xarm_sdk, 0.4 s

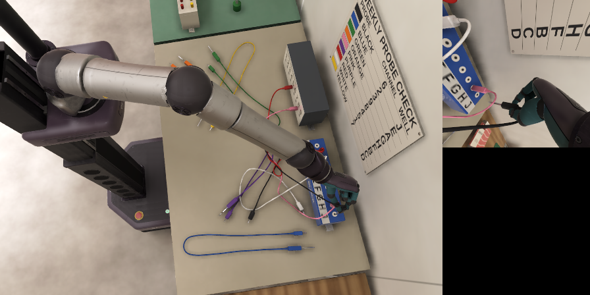R 743 -384 192, 6 -74 -67, 100 9 -1, 1, tips 15 35 124, 16 58 126, 7 45 63, -10 43 56, -22 42 51. Base. Camera 422 -490 1168, 0 33 -94, 99 -14 -5
arm.set_servo_cartesian([743.0, -383.9, 191.7, -179.4, 47.9, 95.4])
arm.set_gripper_position(13)
arm.move_thumb(15.1, 34.9, 124.3)
arm.move_index(15.8, 57.5, 125.7)
arm.move_middle(6.5, 45.2, 62.6)
arm.move_ring(-10.4, 43.0, 55.7)
arm.move_little(-22.0, 41.7, 50.9)
base.move(0.0, 0.0, 0.0)

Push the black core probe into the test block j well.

arm.set_servo_cartesian([754.1, -382.9, 186.1, -179.9, 47.9, 95.7])
arm.set_gripper_position(0)
arm.move_thumb(18.2, 60.5, 113.6)
arm.move_index(20.9, 31.8, 114.0)
arm.move_middle(6.5, 45.2, 62.5)
arm.move_ring(-10.2, 42.5, 55.8)
arm.move_little(-21.6, 41.7, 50.9)
base.move(0.1, 0.0, 0.0)
